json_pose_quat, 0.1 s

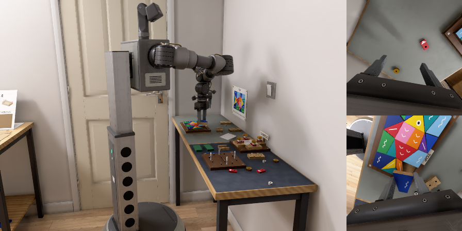R 433 -18 84, 0 0 -100, 92 40 0, 48. L 629 260 94, 0 0 -100, -98 -17 0, 90. Base. Camera -476 -1504 527, 41 88 -23, 90 -43 -1
{"right": {"position": [0.433, -0.018, 0.084], "rotation": [0.001, 0.549, 0.836, 0.000], "gripper": 0.048}, "left": {"position": [0.629, 0.260, 0.094], "rotation": [0.001, -0.766, 0.643, 0.002], "gripper": 0.090}, "base": [0.000, 0.000, 0.000]}

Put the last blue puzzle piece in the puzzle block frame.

{"right": {"position": [0.448, -0.009, 0.078], "rotation": [0.002, 0.609, 0.793, 0.004], "gripper": 0.043}}
